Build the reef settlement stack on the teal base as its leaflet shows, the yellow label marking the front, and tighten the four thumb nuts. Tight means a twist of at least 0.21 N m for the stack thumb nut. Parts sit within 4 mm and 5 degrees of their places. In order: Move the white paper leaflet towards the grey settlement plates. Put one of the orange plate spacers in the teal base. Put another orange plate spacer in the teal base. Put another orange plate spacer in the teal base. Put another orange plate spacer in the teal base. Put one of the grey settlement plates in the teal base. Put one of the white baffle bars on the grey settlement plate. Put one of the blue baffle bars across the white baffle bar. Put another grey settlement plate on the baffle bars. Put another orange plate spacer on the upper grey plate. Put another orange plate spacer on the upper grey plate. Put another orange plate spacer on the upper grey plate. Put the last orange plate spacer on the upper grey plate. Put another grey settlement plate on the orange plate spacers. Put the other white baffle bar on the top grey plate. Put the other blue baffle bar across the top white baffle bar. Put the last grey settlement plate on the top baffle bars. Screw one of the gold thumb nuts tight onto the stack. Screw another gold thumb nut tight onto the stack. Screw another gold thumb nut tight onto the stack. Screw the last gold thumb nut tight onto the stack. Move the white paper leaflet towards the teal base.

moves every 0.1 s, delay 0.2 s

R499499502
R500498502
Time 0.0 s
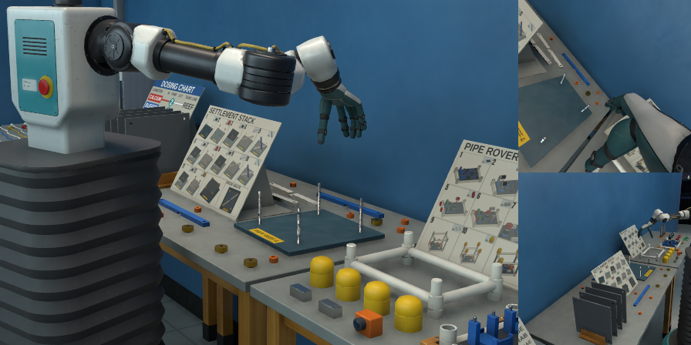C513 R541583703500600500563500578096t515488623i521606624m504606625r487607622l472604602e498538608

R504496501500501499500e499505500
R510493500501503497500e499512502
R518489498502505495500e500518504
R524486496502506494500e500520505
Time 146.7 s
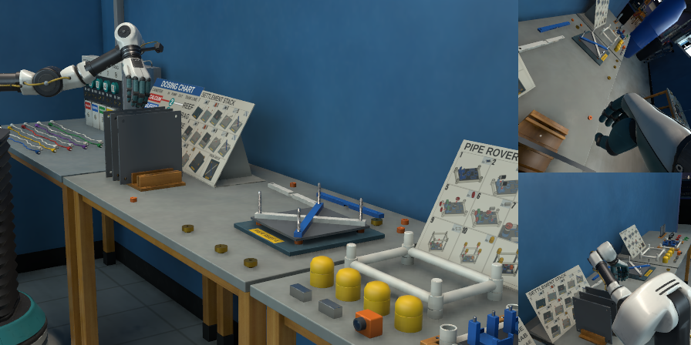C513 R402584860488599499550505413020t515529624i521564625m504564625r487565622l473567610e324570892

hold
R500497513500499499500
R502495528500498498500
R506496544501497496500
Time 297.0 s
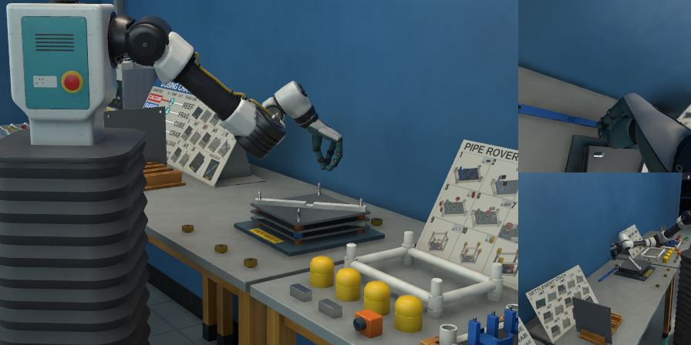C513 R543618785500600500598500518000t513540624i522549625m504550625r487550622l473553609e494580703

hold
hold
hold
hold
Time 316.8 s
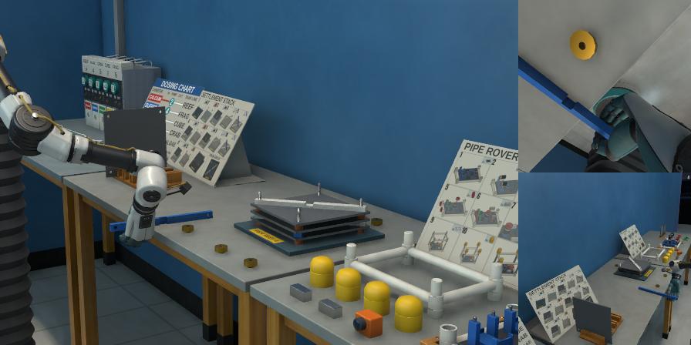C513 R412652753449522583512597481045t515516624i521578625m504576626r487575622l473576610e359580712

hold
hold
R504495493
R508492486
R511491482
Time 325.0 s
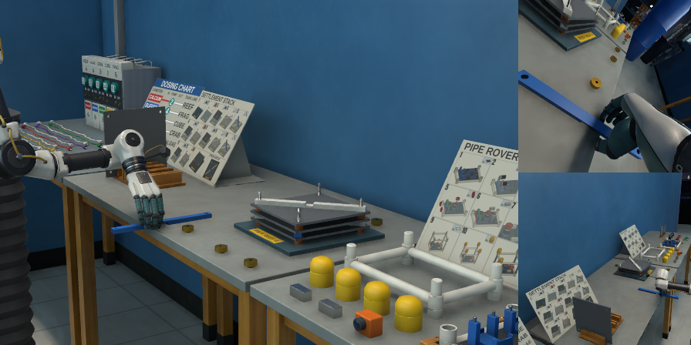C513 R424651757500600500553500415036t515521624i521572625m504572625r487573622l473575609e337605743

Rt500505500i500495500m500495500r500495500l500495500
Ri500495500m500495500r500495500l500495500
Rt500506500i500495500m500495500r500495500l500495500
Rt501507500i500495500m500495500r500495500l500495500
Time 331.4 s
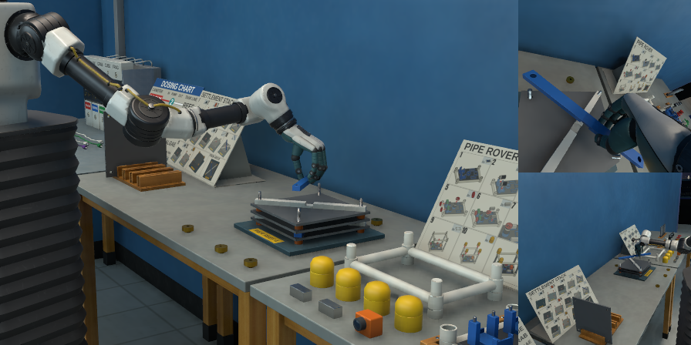C513 R528617733500600501598500481015t514528625i521559626m503557625r488555622l473554609e428574707

hold
hold
hold
R499502501499498500500
R500507501499497500500
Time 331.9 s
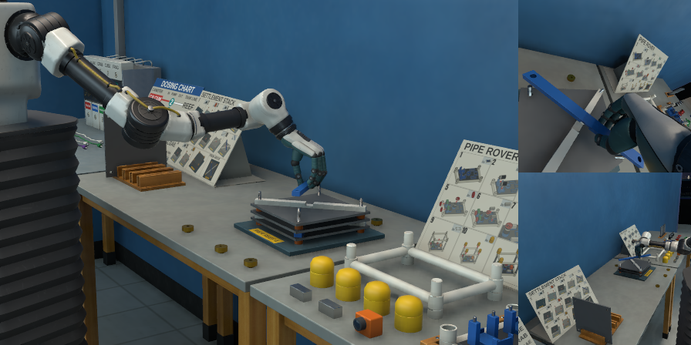C513 R527618733500600501598500481015t514528625i521559626m503557625r488555622l473554609e428575707

R500509501499497500500
R500507501499498500500
R499507500
R498506500
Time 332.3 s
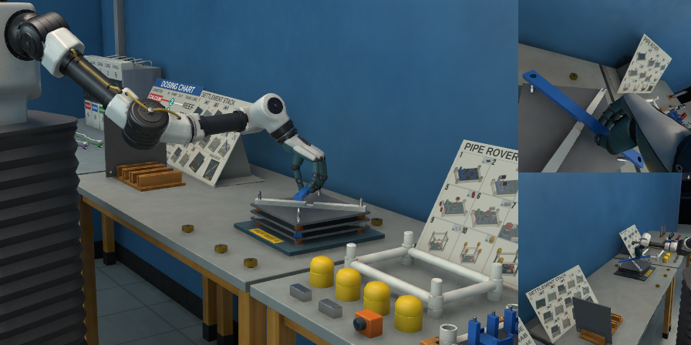C513 R528622734499600499599500484015t514528625i521559626m503557625r488555622l473554609e427576709

R498503500
hold
hold
hold
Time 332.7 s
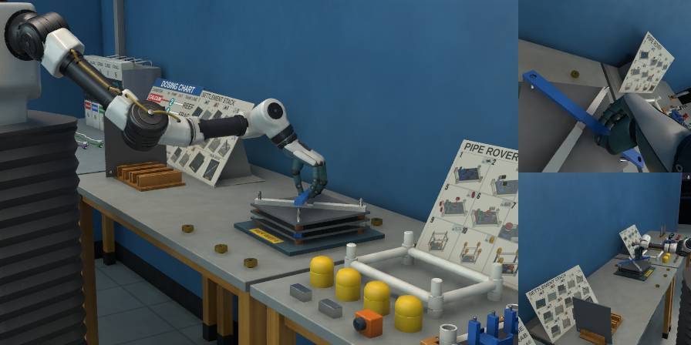C513 R528624734499600499599500485015t514528625i521559626m503557625r488555622l473554609e427577710

hold
hold
R499497500
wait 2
R498497500
Rt499514496m501498499
hold
R498499500501500500500
R498500500502500500500
R498502499503500500500
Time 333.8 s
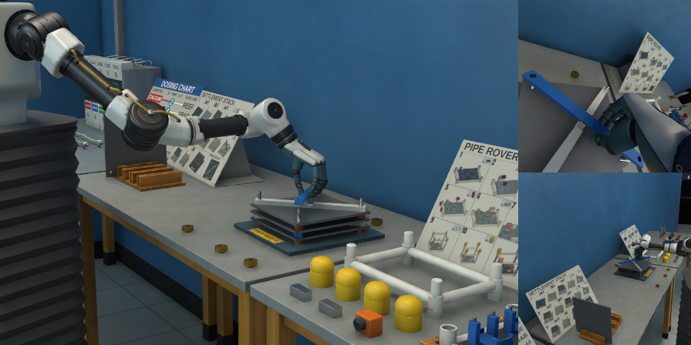C513 R528624734499600499599500485015t514528625i521559626m504558625r487555622l473554609e427577710

R498505499504500499500
R498508499504500499500
R498511499503500499500
R498509499502500499500
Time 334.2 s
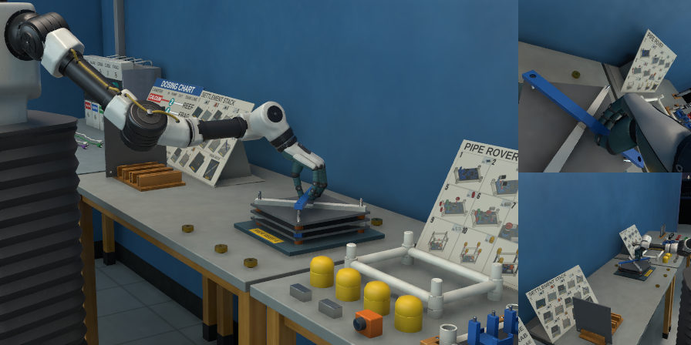C513 R528626733500600503599501485015t514528625i521559626m504558625r487555622l473554609e426577708

hold
hold
hold
R499500502
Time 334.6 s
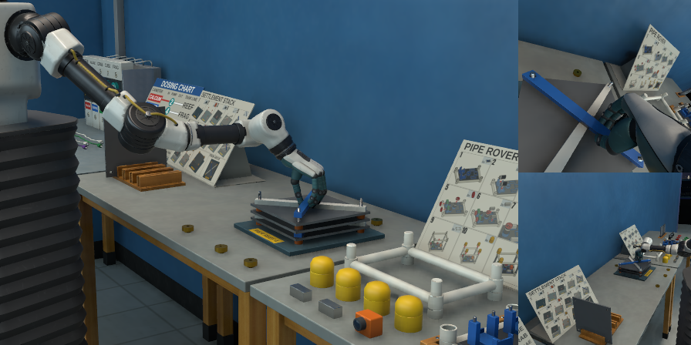C513 R528630733501600506599500485015t514528625i521559626m504558625r487555622l473554609e425578708

R499502503
R499503503500500499500
R499501501
R499500500
R500499499
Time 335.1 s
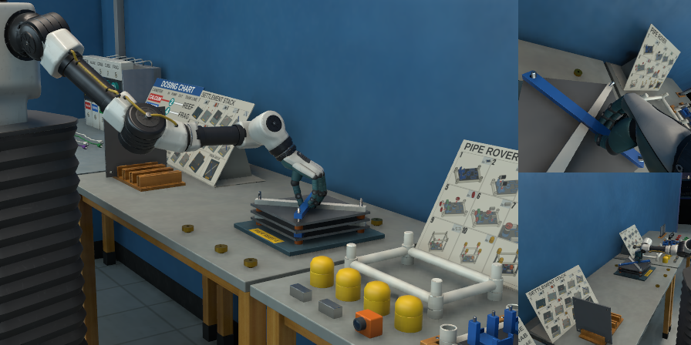C513 R528631734501600505599500485015t514528625i521559626m504558625r487556622l473554609e425579709

R500499499
R499499499
R499499500
R499500501
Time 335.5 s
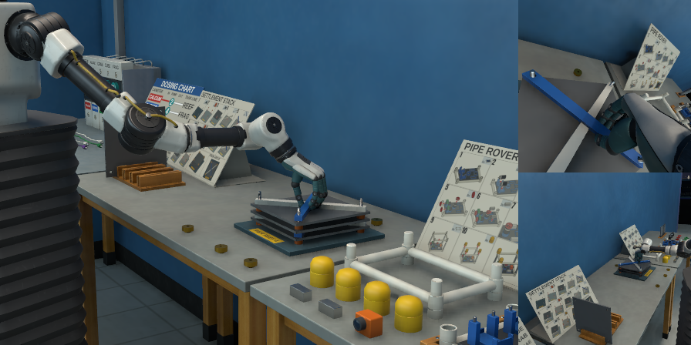C513 R528632733501600505599499485016t514527625i521558626m504558625r488555622l473554609e425579709

R498500501
R498500501
hold
hold
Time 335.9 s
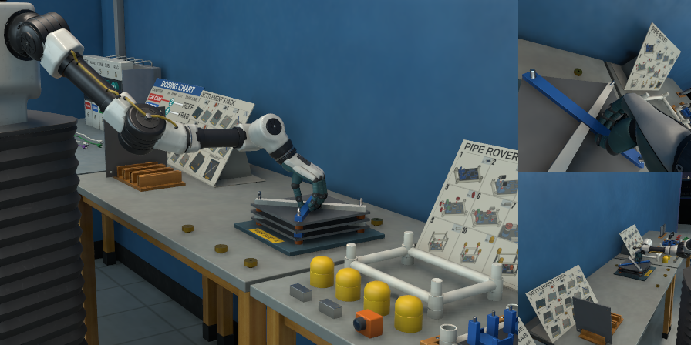C513 R528633734501600505599499485016t514527625i521558626m504558625r488555622l473554609e425579710

hold
Rt500507499i500496499m500499500r500499499
R499497500t500499500i500499500m500499500r500499500
R499496500t500498500i500502500m500502500r500502500l500502500
R499494500t500496500i500504500m500504500r500504500l500505500
R498483501498500501500t500492499i500513499m500513499r500511499l500516500
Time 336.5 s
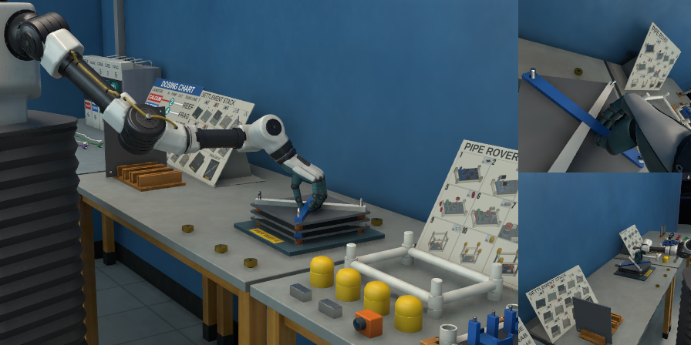C513 R528633734501600505599499485017t515526625i521559626m504558626r487556622l473554609e425579710

R497472504496499501500t500501500i500503500m500504500r500507500l499509500
R494465520496493502500t500505500i500501500m500502500r500505500l500506500
R489466538496486503500t500508500
R485471554497480503500
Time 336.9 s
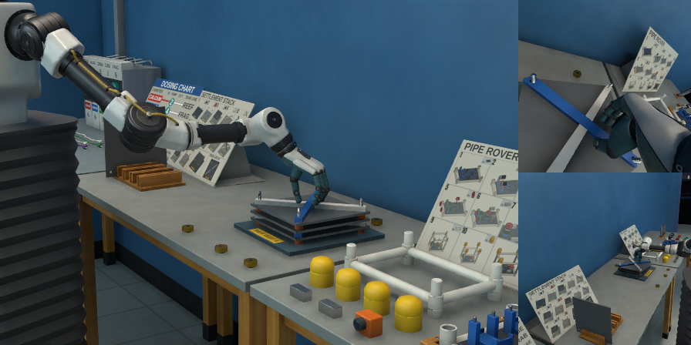C513 R528627734501600503599500485032t514521625i521568625m504567625r487564621l472566609e426578709

R481477561498477503500
R480480562499476503500
R479479562500475503500t500501500
R477479561501475502500
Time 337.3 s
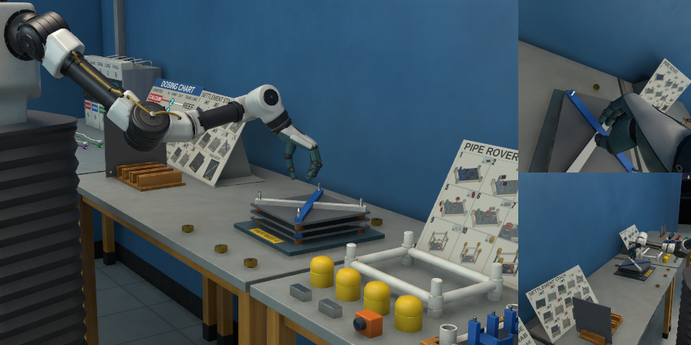C513 R521615756497600498599504514021t515528625i521565626m504565625r487565622l473567609e427579719

R476479560501475502500
R475479559501475501500
R474478559501475501500
R473479557501476501500
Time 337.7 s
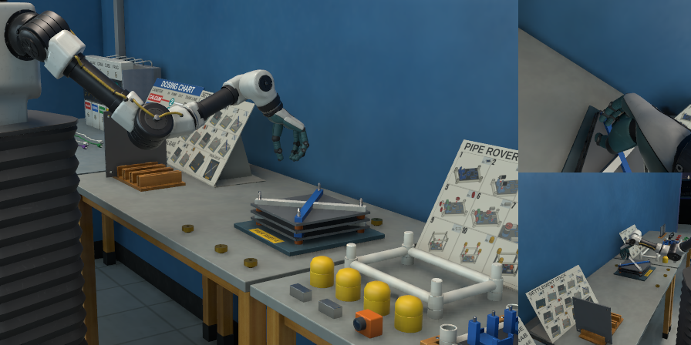C513 R513607781495600496588506548021t515529625i521565626m504565625r487565622l473567609e428581734

R472478556501476501500
R471478554502475501500
R470477553502475500500
R469477551501475500500
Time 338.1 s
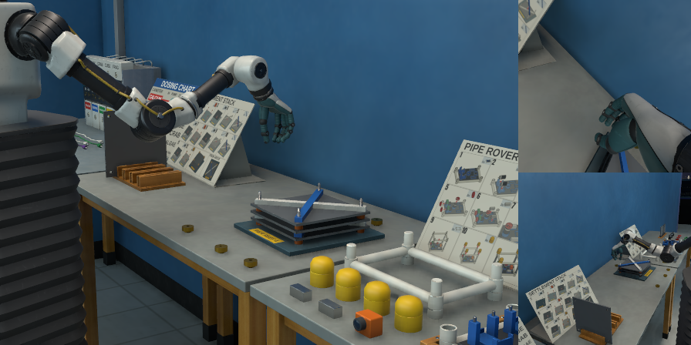C513 R502599805495600496566507575021t515529625i521565626m504565625r487565622l473567609e426578751

R467477551501475501500
R466476550502475501500
R465477549502476500500
R464476548502476500500
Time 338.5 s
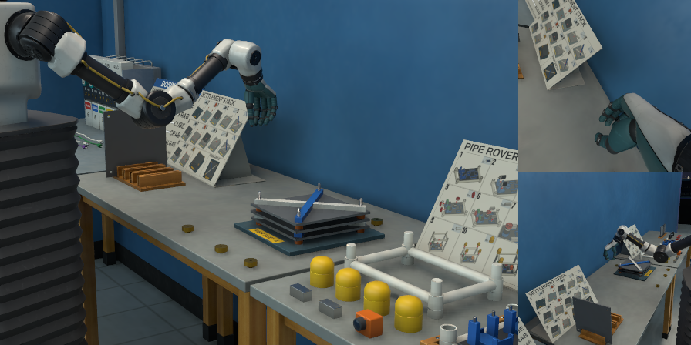C513 R491592823496600496539506592021t515529625i521565626m504565625r487565622l473567609e425574763

R463476548502476499500
R462475547502475499500
R461476545502475499500
R465478539503479498500
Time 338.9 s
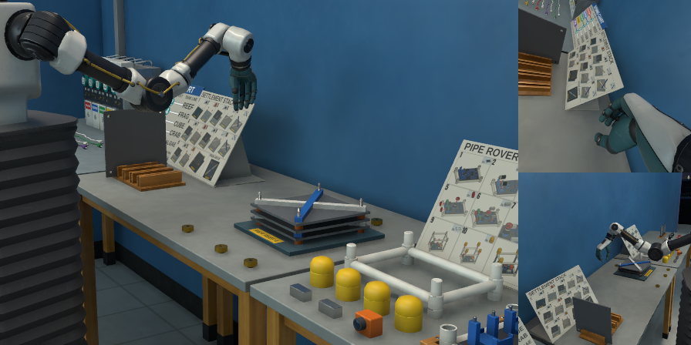C513 R477583843497600497506503600021t515529625i521565626m504565625r487565622l473567609e421565779

R472482530503483498500
R483489517502490499500
hold
hold
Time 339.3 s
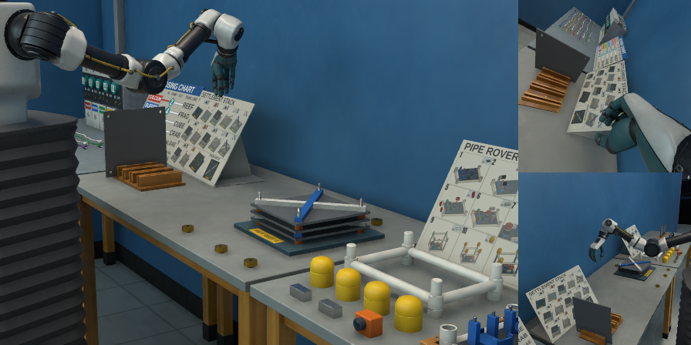C513 R464575860500600500475500597021t515529625i521565626m504565625r487565622l473567609e416555790

hold
hold
hold
R497499500
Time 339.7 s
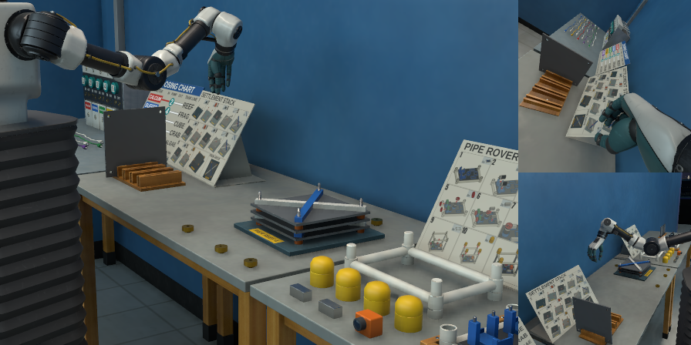C513 R463574861500600500472500596021t515529625i521565626m504565625r487565622l473567609e416554791

hold
hold
hold
B499503503
B497512513
